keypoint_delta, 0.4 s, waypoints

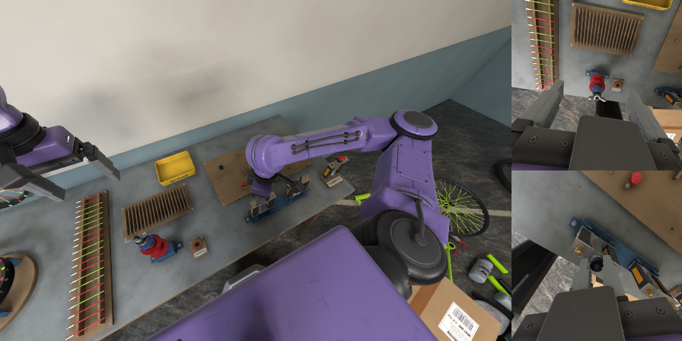R 25 494 249, 0 100 0, 28 0 96, 20. L -357 309 186, 0 100 0, 89 0 45, 94. Base. Head -27 55. Camera 622, 0 82 58, 100 0 0

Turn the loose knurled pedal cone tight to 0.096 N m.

R500500500481500533520500467 L499500501 B499500500
